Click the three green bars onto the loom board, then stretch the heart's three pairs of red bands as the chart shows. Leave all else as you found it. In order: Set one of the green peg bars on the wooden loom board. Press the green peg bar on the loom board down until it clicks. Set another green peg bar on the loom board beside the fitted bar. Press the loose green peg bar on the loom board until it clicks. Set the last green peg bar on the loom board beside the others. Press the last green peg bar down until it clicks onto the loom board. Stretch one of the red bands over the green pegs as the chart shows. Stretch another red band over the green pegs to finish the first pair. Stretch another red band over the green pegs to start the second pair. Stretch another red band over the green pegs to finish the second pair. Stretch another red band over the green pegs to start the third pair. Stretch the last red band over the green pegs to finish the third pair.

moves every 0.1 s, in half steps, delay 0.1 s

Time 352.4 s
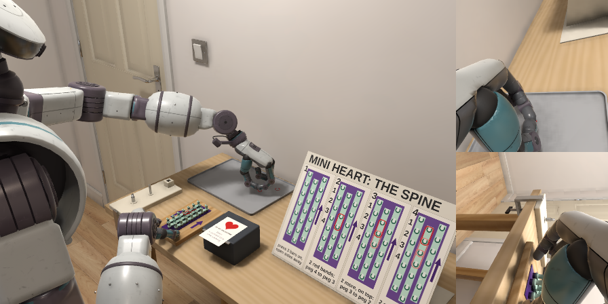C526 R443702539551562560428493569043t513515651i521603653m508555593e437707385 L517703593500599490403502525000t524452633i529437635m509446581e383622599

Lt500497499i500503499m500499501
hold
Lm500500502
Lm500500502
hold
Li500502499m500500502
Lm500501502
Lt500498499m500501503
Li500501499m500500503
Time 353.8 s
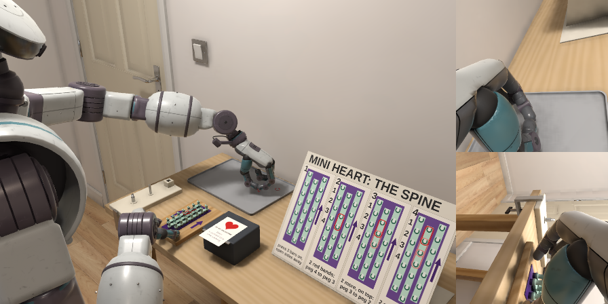C526 R443702539551562560427493568044t513515651i521603653m508555593e438707385 L517703593500599489403502525000t524452634i528436635m509446588e383622599

hold
Ri505496501 Lm500500501
hold
Rt513501502 Lt501497499i501502499
L499508504499502502500t501492496i501507496m500500499
L496512505499502504500t502486493i502512492m500500497
L501516504t503482490i504516489m500500496
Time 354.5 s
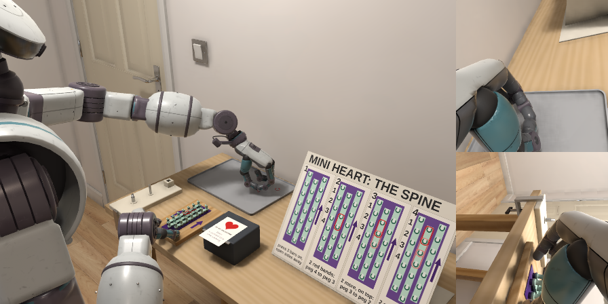C526 R443702539551562560428493569043t513515651i521603653m508555593e438707385 L516704593499599489404501526000t524451633i528437635m509446589e384622599

L506518502
L506514502t502488492i502511492m500500499
Ri505496500 Lt501499497i500498497m500500503
Lt500508501i498488500m500501505
Lt500510501i498486501
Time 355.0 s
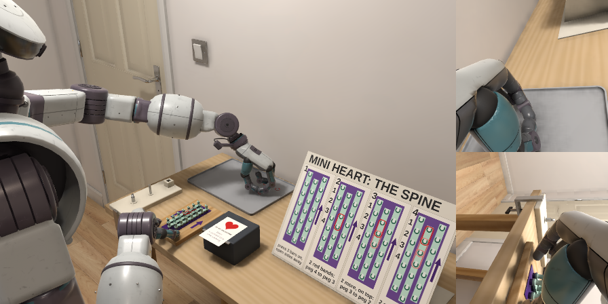C526 R443702539551562560428493569043t513515652i521603653m508555593e438707385 L517706593498599489404501526000t524451632i528435633m509446588e385624598

Lt500510501i498488502m500500503
Lt500504500i499496501m500499502
Lm500499502
Li500501500
hold
